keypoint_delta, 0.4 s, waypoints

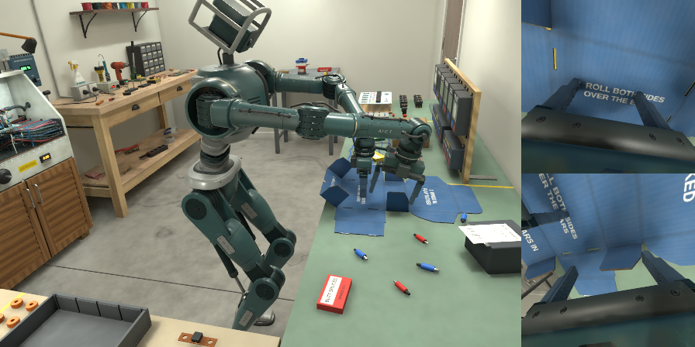R 356 544 1061, -26 96 7, 92 27 -27, 110. L 313 592 1223, 0 100 0, -27 0 -96, 95. Base. Camera 607, -3 39 92, 100 8 0

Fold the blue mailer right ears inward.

R477483506503499500494499502 L501513503497500496500499505 B500500500
